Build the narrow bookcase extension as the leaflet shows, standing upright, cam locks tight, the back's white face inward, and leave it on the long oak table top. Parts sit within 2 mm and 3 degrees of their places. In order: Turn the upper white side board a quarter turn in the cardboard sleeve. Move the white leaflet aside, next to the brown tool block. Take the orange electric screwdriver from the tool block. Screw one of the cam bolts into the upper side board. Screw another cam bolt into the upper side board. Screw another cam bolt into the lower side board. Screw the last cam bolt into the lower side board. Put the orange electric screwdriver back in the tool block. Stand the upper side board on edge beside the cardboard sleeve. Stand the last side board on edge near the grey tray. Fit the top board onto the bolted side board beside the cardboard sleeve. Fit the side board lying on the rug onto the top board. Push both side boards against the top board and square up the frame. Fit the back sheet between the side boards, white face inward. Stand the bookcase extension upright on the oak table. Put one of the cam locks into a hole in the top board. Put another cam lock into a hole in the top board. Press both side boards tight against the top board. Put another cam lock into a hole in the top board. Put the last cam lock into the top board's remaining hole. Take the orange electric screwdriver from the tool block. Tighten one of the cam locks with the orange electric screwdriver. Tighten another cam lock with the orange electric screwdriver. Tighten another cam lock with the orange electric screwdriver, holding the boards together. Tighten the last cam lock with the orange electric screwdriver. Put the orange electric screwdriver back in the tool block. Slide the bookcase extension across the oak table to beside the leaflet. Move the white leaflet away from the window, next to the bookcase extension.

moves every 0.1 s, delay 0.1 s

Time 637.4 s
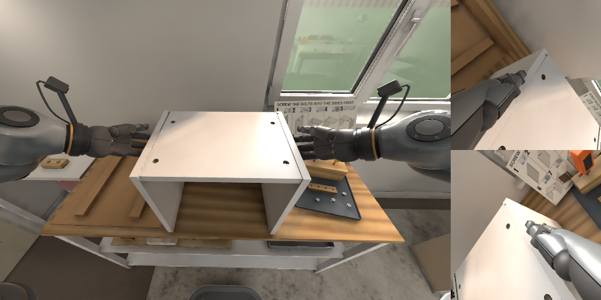C545 R542567325403519518526574562028t558603574i533642597m506652601r478644598e622525223 L459567326597521515525427437030t558397574i534356595m506346599r478355596e387517223 E501545

Ri499497503m499471522r501497503 Li499507507r501505505
Ri499498503r500500499 Li499507507m499529524
Ri499498502m499472522 Li499506507m499529523r501505505
Ri499498502 Li499506507m499528523
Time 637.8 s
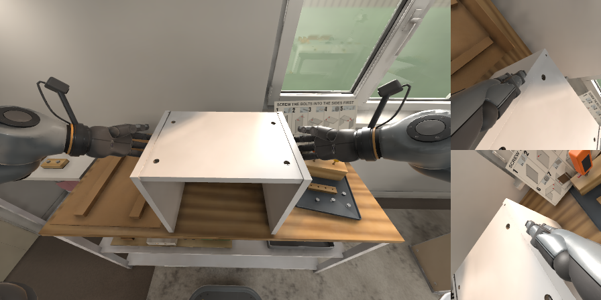C545 R542567325404519519527574562028t558603574i533642597m506653601r478644597e622525223 L459567326597520514525427437028t558397574i533357596m506346601r478356597e387517223 E501545

Ri499498502m499472522 Li499506507m499528523r501505505
Ri499498503m499472523r500500501 Lm499528523r500504505
Ri499498503m499472523r500500501 Lm499528522
Ri499497503m499472523r500499502 Lm499528522
Ri499497503r500499501 Lm499528522r500503504
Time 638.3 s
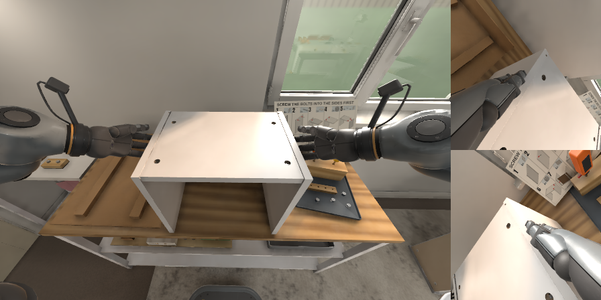C545 R542567325404519519527574562030t558603574i533644595m506654600r478645596e622525223 L459567326597520514525427437028t558397574i533358597m506347601r478357598e387517223 E501545

Ri499497504m499471524r500498502 Lm499528522
Ri498496505m499471524 Lm499528521r500503503
Ri498496505m499470524 Li499505505r500502502
Ri499497504m499470524 Lm499527521
